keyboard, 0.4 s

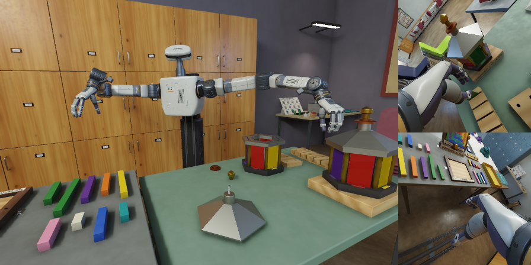R -575 86 972, 0 100 0, -35 0 -94, 96, tips 15 -12 123, 21 106 124, 4 106 125, -13 107 122, -28 104 102. L 564 180 815, -1 100 -1, -14 1 99, 23, tips 15 -28 124, 24 -66 126, 6 -65 126, -10 -41 66, -22 -39 59. Base. Camera 368, -1 21 98, 100 4 0

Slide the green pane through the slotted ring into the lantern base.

L> d37 f23 w3 q5
